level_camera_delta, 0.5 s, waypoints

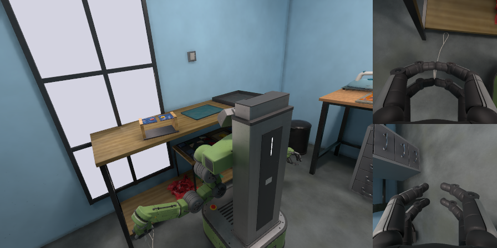R 833 958 1239, 66 72 -22, -75 58 -32, 22, tips 18 -19 147, 18 19 146, -18 19 146, -18 -19 146. L -358 940 701, -24 91 35, 82 -1 57, 0, tips 18 5 132, 18 -5 132, -18 -7 132, -18 5 132. Base. Camera 1290, -4 38 92, 99 11 0

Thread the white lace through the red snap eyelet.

R500493500500500500501t500500500i500500500m500500500r500500500 L500493500t500491494i500513491m500513492r500487492 B500500500
